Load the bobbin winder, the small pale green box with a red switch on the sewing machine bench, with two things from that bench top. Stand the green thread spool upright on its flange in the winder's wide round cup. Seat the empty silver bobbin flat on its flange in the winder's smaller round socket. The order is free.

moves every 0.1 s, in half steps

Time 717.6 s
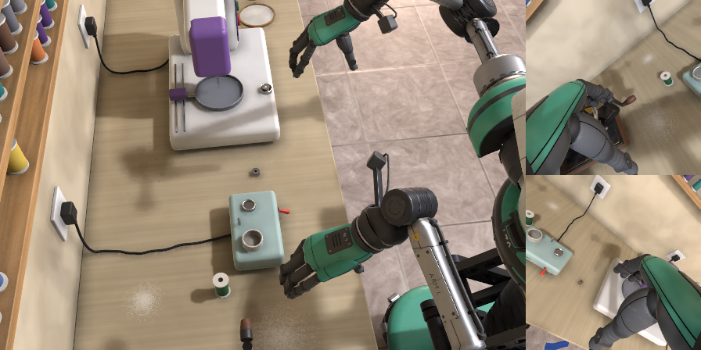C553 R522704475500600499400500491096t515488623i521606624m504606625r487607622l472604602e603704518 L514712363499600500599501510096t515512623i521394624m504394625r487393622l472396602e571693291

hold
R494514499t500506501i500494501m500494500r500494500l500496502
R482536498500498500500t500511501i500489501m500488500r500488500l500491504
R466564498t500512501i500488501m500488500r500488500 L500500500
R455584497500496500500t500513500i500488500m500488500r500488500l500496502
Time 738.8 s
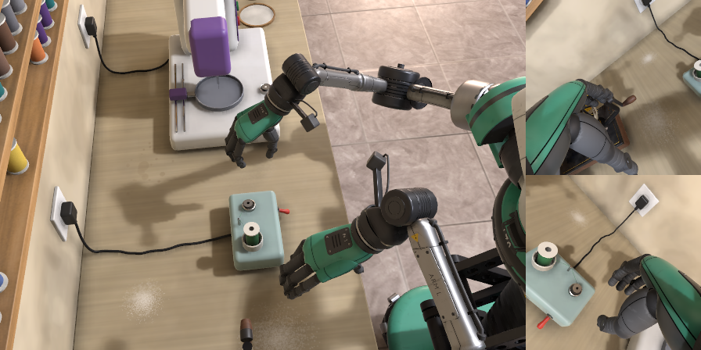C553 R485741447500600500405500470047t515516625i521578625m504578625r487578622l473581610e566739494 L514712363499600500600501510096t515512623i521394624m504394625r487393622l472396602e571693291

hold
hold
hold
hold
hold
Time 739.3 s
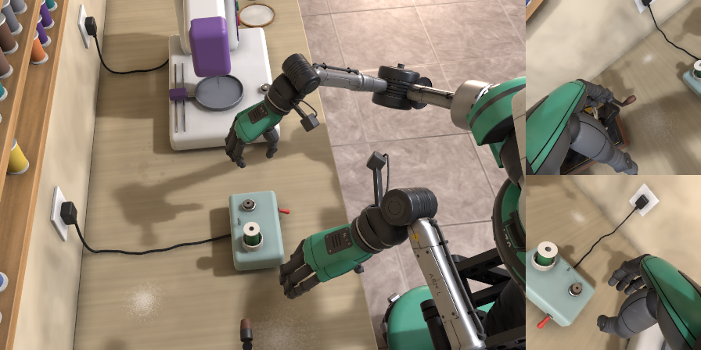C553 R485741447500600500405500470047t515516625i521578625m504578625r487578622l473581610e566739494 L514712363499600500600501510096t515512623i521394624m504394625r487393622l472396602e571693291

hold
hold
hold
hold
hold
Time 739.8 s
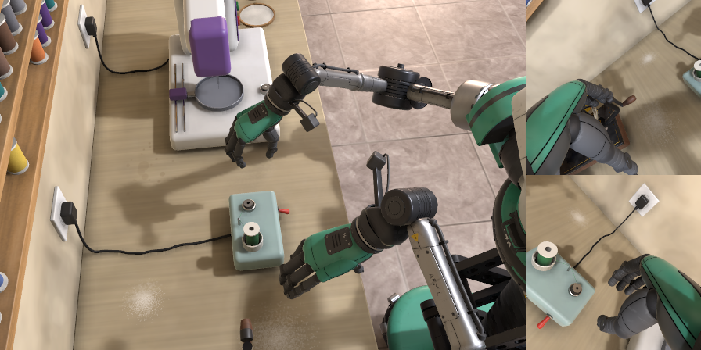C553 R485741447500600500405500470047t515516625i521578625m504578625r487578622l473581610e566739494 L514712363499600500600501510096t515512623i521394624m504394625r487393622l472396602e571693291

done
